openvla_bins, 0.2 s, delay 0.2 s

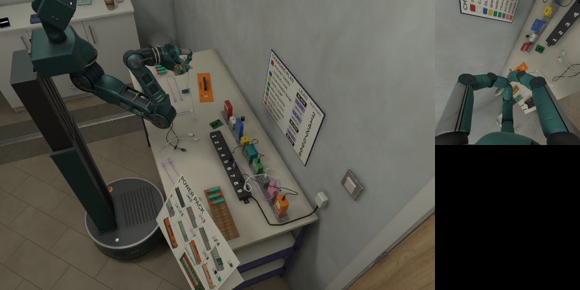R -126 -334 1289, 53 3 85, -74 51 45, 3, tips 0 -8 137, 10 6 154, -8 5 137. Base. Camera 1298, 1 -64 -77

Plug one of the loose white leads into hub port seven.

126 149 111 126 135 139 0 128 128 128 128 128 128 128 128 128 128 128 128
